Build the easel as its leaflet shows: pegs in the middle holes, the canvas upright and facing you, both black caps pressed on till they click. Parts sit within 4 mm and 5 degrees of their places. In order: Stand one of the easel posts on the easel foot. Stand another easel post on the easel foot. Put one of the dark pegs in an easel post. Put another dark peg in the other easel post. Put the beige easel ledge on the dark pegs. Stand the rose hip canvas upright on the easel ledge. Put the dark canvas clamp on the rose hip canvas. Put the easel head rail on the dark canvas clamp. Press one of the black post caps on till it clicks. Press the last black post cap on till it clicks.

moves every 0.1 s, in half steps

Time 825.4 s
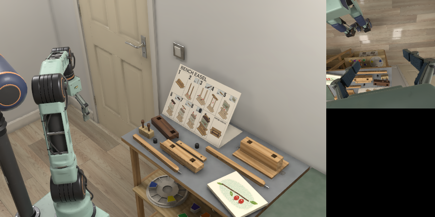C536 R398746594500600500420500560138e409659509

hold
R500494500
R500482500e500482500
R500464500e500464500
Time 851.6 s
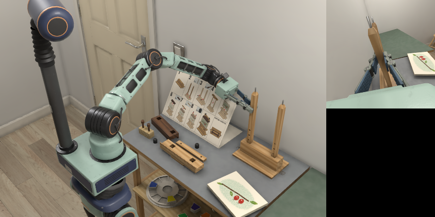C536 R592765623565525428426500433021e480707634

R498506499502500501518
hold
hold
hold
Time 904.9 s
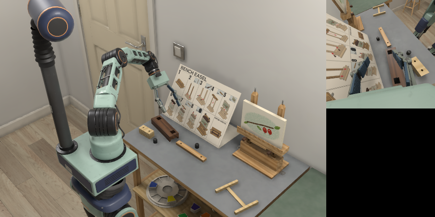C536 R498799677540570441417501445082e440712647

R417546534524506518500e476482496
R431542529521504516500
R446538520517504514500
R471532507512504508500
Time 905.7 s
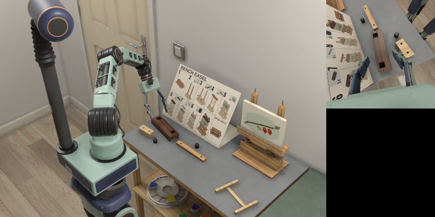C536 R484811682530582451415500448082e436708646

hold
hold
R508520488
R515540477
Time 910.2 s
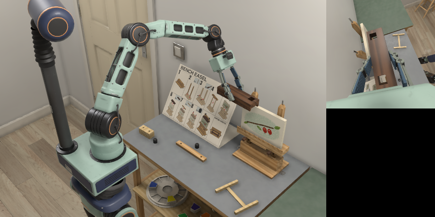C536 R574740614537582456424500436056e469664610

R576454447498496499500
R572458449499494497500
R562462457
R548468467
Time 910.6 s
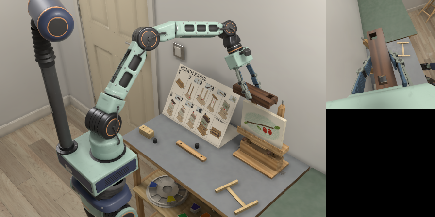C536 R589731604538582457425500433056e479666605

R534478477500498500500
R520488487
R511490491
R508492496499498497500
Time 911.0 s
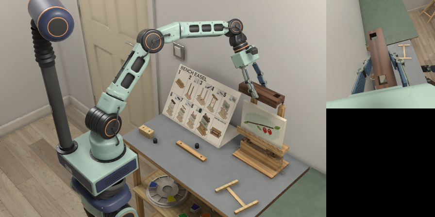C536 R593728601539582458426500433056e483668602

R505496496
hold
R500498500
hold
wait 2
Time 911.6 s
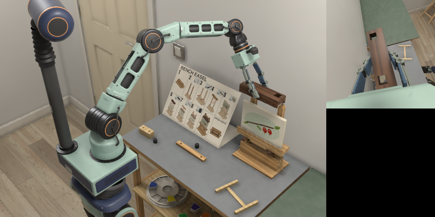C536 R594728601539582458426500432056e483668602

R519502518500502500500
R538506533
R542520535499502502500
R532528528
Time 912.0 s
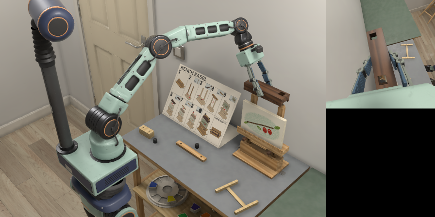C536 R600730606538582457425499433056e492677604

R516530515
R504534505
R500534500
R500530500
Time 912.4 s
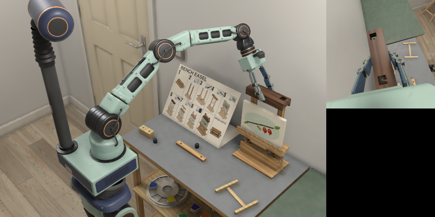C536 R602737608538582457425500433056e494681606

R499532502
R500536500
R500540500
R500544500e498508511
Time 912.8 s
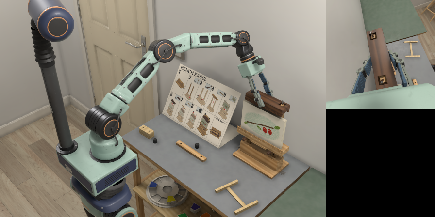C536 R602746608538582457425500433056e494682607

R500536500e498508511
R498526499e500506507
R498514499e501502503
R500502500502498501500
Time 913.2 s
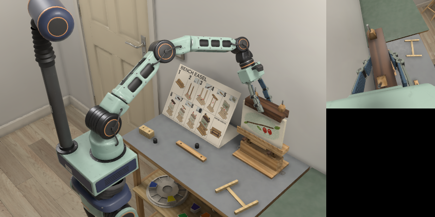C536 R602752608538582457425500433056e494683609

R500500500
hold
hold
hold
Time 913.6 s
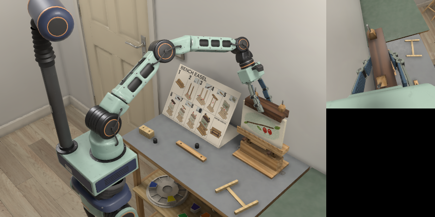C536 R602752608538582457426500433056e494683609

R500502500500500500516
hold
hold
hold
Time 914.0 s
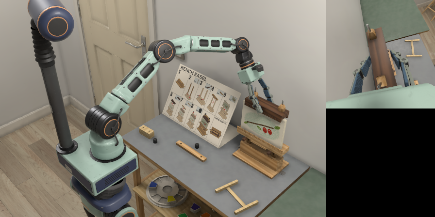C536 R602752608538582457426500433072e494683609

R498494503
R488474514
R478452526
R470440531
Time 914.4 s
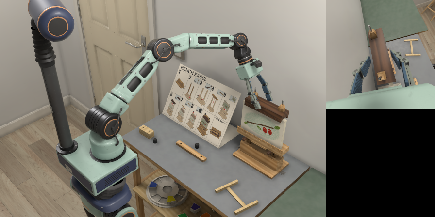C536 R600747611539582458426500433072e492681609

R469436532
R471438533
R470440535
R454468537
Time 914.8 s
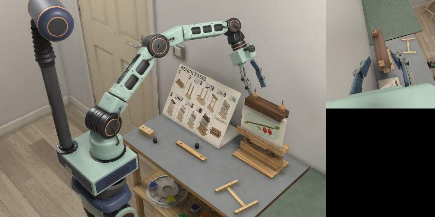C536 R593733618539582458426500433072e487677610

R439502541
R432536541e445482526
R431558538e445486528
R430568537
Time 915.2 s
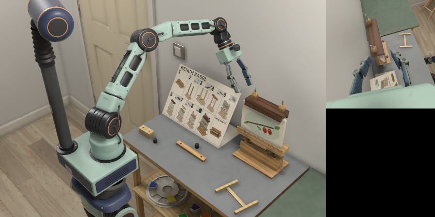C536 R579739627539582458426500433072e476672615

R429566535
R426570532
R428572529
R429572525
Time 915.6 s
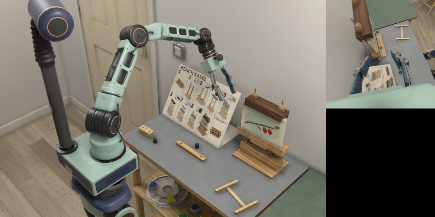C536 R563754635539582457426500433072e466671619

R428574522
R427572519
R425576515e458510523
R427576512
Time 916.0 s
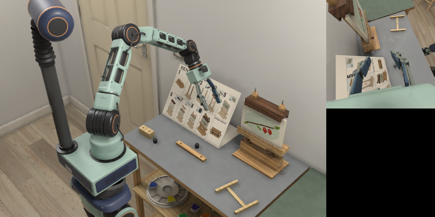C536 R547771639539582457426500433072e457672624

R428576510
R428576507
R426576506
R428576507
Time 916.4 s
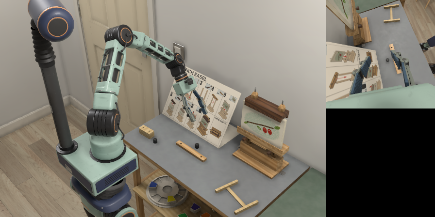C536 R533786640539582457426500433072e449676629

R426578506
R427576505
R433572504e461534527
R447562503
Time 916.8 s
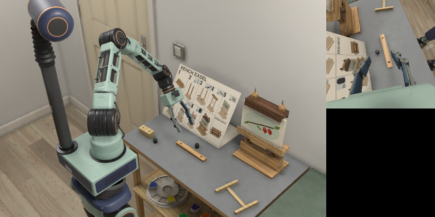C536 R515804642539582457426500433072e442683635

R460556500
R482540495502500501500
R498526492
R504516493
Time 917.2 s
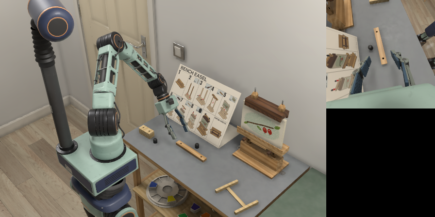C536 R510814641539582458426500433072e439688638

R505508496
hold
R501500498
hold
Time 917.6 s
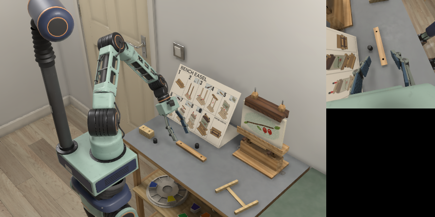C536 R511815640538582458426500433072e440689638

hold
R507518490500500500477
R512536479
R515542477
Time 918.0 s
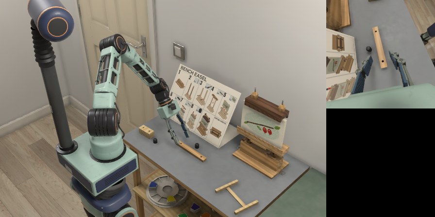C536 R513820637538582458426500433055e441691640

R517540478
R517534482
R513528487
R507518493
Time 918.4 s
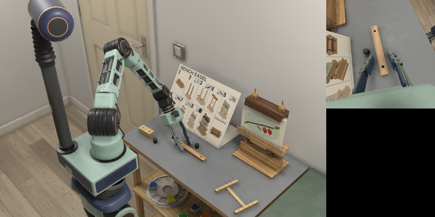C536 R516827634538582458426500433049e445697642

R503508495
R502504497
hold
hold
R501502498500500500460
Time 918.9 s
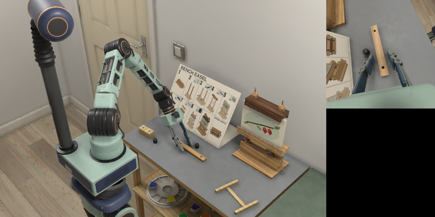C536 R516827634538582458426500433049e445697642

R501502498500500500490
R501502498500500500490
R500502500500500500460
R500502500500500500490
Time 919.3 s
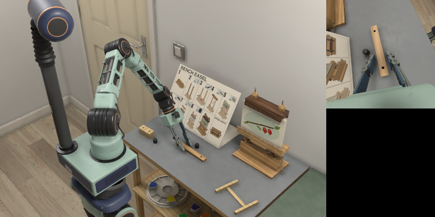C536 R516827633538582458426500433034e446697642

R500502500500500500466
hold
hold
R500486500
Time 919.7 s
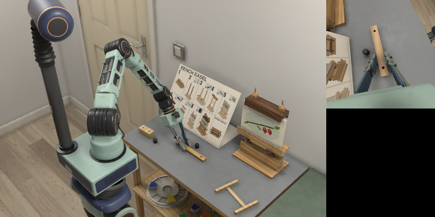C536 R516827633538582458426500433025e446697642

R500460500
R504436498
R509424497
R521422494498500499500
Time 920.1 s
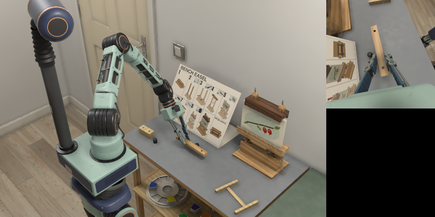C536 R517815633538582458426500432025e445687637

R539416492e505450470
R552414487e515452467
R556418484e522454464
R559416484e523458462
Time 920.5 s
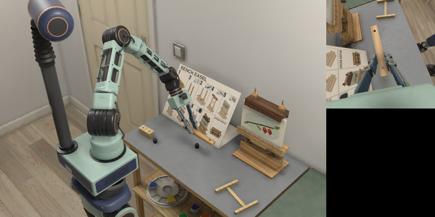C536 R527797630538582458426500432025e448676630

R559414484e522462464
R558416485
R560416485
R559418484
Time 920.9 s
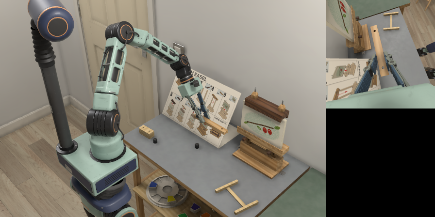C536 R540778627538582458426500432025e453668621

R558418485
R559414484
R556418484
R558418485
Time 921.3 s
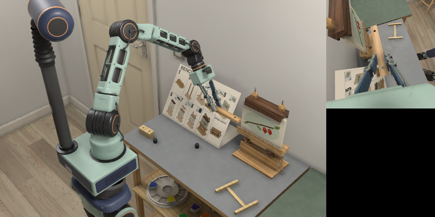C536 R553760623538582458426500432025e458663614

R560418485e523496484
R562420483e525500488
R564422483e532502488
R567426482e538508489
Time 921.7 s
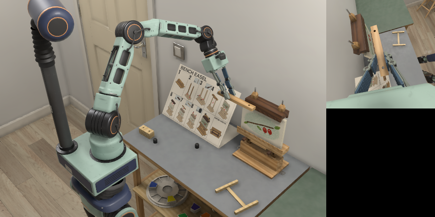C536 R567741620538582458426500433025e465662610

R571432480
R576442479
R576464479
R573480481
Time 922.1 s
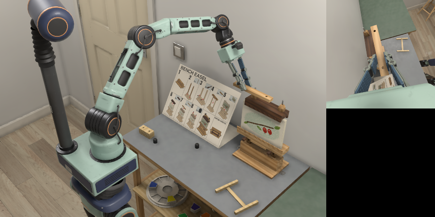C536 R583729615538582458426499433025e477667608

R559494484
R541500489
R526500493
R515500496
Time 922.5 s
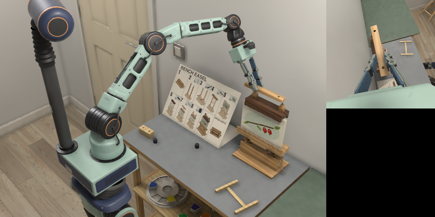C536 R593728612538582458426500433025e486673607

R509500497
hold
R503500499
hold
